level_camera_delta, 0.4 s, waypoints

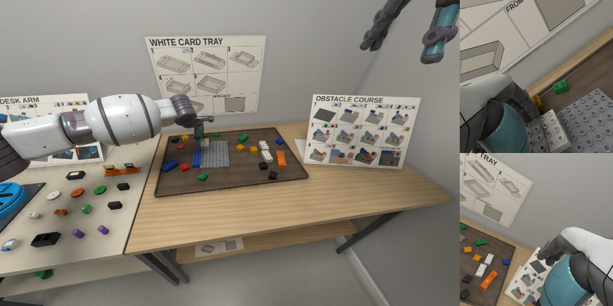R 310 37 346, 0 100 0, 3 0 100, 119, tips 21 -14 152, 30 130 154, 6 130 155. L -153 463 623, 0 100 1, 6 1 -100, 58, tips 21 -19 153, 29 -96 155, 6 -97 154. Base. Head 2 41. Camera 504, 0 66 75, 100 0 0

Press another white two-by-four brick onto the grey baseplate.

R500500500t500500500 L502508499500500500485t502472495i500519497m500510498 B500500500
